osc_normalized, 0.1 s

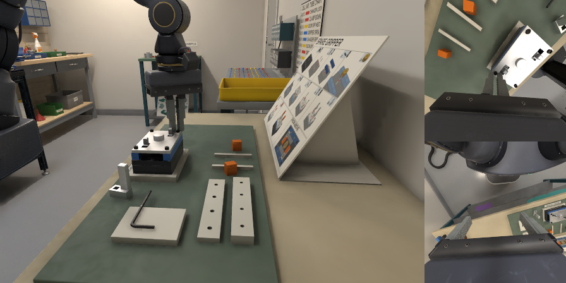R 274 -121 320, 0 0 -100, 0 100 0, 110. L 435 320 83, 0 0 -100, -73 -68 0, 7. Base. Camera 693 -208 266, -29 89 -36, 95 31 -1

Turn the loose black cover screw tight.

[0.000, 0.000, 0.000, 0.000, 0.000, 0.000, -1.00, 0.003, 0.004, 0.000, -0.007, 0.007, -0.278, 1.00, 0.000, 0.000, 0.000]
